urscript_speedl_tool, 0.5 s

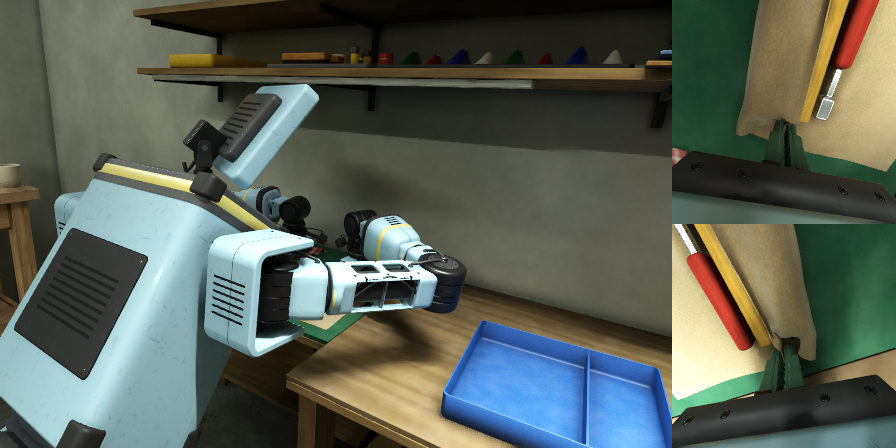R 86 499 1075, 2 100 3, 64 -4 77, 5. L -95 498 1188, 2 100 4, -52 4 -85, 4. Base. Camera 513, 1 27 96, 100 -5 0

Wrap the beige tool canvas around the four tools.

speedl(in_tool([-0.002, 0.008, -0.020, 0.03, -0.02, -0.02]), a=5) # right
rq_move(255) # right
speedl(in_tool([-0.002, -0.007, -0.021, -0.06, -0.01, 0.00]), a=5) # left
rq_move(242) # left
set_base([0.000, 0.000, 0.000])
